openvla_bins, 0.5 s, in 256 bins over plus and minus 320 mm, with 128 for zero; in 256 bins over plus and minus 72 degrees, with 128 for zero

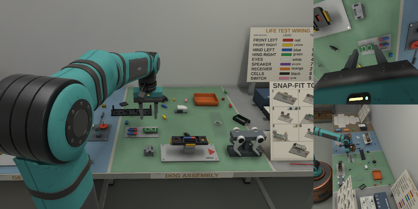R -33 46 955, 1 88 48, -100 2 -1, 46. Camera 616, 0 -87 -48

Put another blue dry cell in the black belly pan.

105 141 150 128 127 129 107
